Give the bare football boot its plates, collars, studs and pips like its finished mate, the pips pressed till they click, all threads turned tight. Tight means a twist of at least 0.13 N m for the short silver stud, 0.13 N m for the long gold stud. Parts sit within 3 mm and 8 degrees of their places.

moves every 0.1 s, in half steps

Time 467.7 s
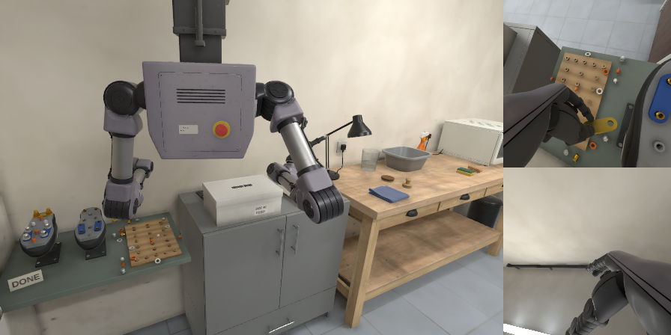C520 R566562534572432510451459577096t515488623i526605624m505606625r484606622l460602603e554590428 L364660537436576509424435508000t514460624i522440626m505455563r488457556l472460551e398614464

L491468496528438502500
L489474495526438501500
L487478494526438497500
L486482493527440495500
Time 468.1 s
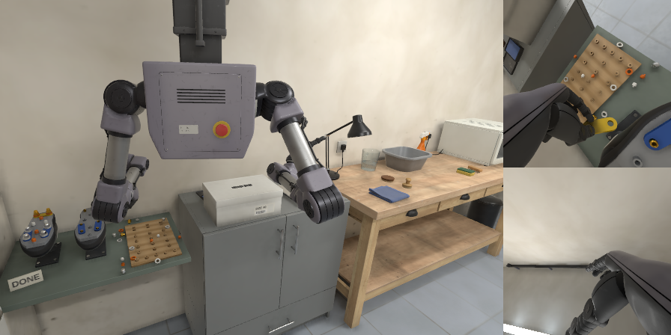C520 R566562534572432510451459577096t515488623i526605624m505606625r484606622l460602603e554590428 L361655536436576494431439461000t514460624i522440626m505455563r488457556l472460551e392612456

L484486492526440492500
L483490494527438491500t503487495i499512495l500499499
L478492496528440489500t503486495i499514495
L476496495527440486500
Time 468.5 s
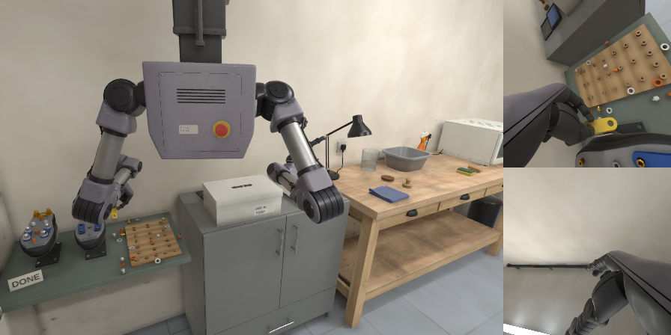C520 R566562534572432510451459577096t515488623i526605624m505606625r484606622l460602603e554590428 L357653534447583483454455424000t514460624i522440626m505455563r488457556l472459551e383608448

L473498496526440484500
L470502497527442482500
L464502496526442479500
L461504494526444475500
